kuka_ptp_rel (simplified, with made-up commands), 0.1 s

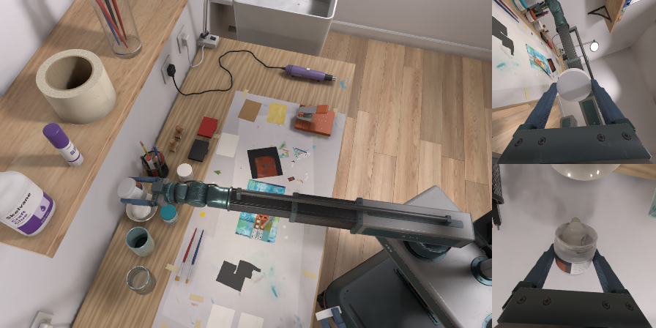R joints 38 169 169 -2 -10 2, 816 -773 171, 77 -61 -18, 62 78 0, 66. L joints -9 59 43 90 -96 165, 486 -140 216, -26 -97 0, -25 7 97, 66. Torso joints 486. Camera 741 -158 1252, -25 -41 -88, -87 50 1

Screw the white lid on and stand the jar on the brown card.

R: PTP_REL {A1 0.12, A2 2.7, A3 2.7, A4 0.14, A5 3.80, A6 0.08}
R: GRIP(56.2)
L: GRIP(55.6)
